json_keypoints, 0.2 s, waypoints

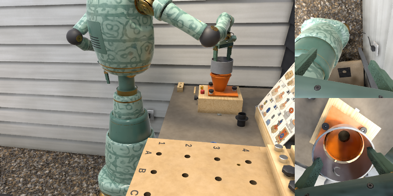R 437 -335 1007, 1 1 -100, -100 1 -1, 94. L 44 266 816, 6 -10 -99, 91 40 1, 110. Base. Camera -688 -1310 1395, 49 78 -39, 84 -55 -4
{"right": {"points": [436.3, -336.0, 1126.7, 494.1, -335.3, 1007.0, 379.7, -334.0, 1006.4]}, "left": {"points": [36.8, 278.1, 935.1, 103.2, 292.3, 816.8, -15.7, 239.7, 815.1]}, "base": [0.0, 0.0, 0.000]}

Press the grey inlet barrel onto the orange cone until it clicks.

{"right": {"points": [436.5, -336.2, 1127.6, 498.1, -335.6, 1008.0, 376.3, -334.2, 1007.2]}, "left": {"points": [37.0, 278.3, 935.0, 103.5, 292.6, 816.7, -15.4, 240.0, 815.0]}, "base": [-0.2, -0.2, 0.000]}
